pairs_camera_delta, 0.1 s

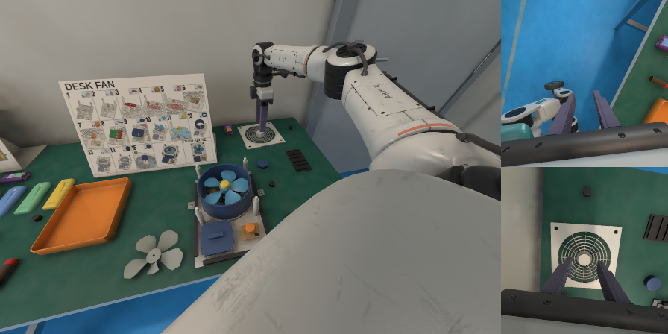R 43 -183 721, 0 69 72, 21 70 -68, 56. L -408 299 141, 0 70 71, -67 -53 52, 40. Base. Head -42 46. Camera 444, 0 -69 -72

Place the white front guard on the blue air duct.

R: position x=+0 y=+7 z=+7 rotation rx=+0.1 ry=+0.0 rz=+0.0 grip=-12 | head pan=+0.1 tilt=+0.0
